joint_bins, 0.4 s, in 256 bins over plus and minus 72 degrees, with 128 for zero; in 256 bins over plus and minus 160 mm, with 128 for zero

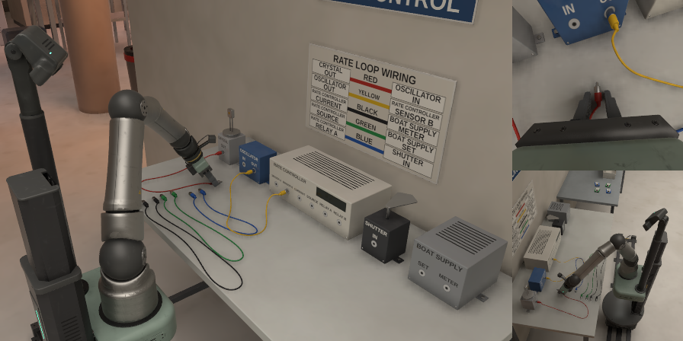R joints -55 28 -14 103 -33 37 83, 514 329 17, 50 -12 -86, -24 -97 0, 25. Torso joints 366. Base. Camera -281 -996 846, 53 71 -46, 80 -60 0

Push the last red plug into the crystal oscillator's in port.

128 128 128 128 128 128 128 0 128 128 128 128
